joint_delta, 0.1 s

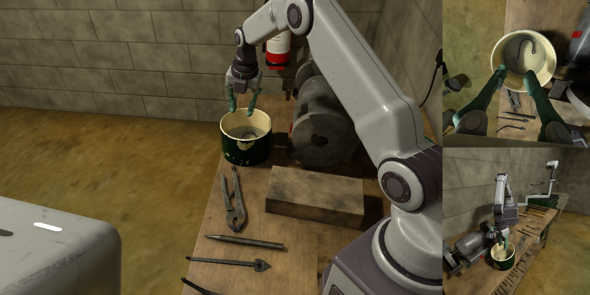R joints 7 56 70 2 48 -138, 544 -65 161, 11 2 -99, -78 -62 -10, 32. Camera -63 363 698, 64 -37 -68, -55 -83 -6

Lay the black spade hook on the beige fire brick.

R503522508512467438500
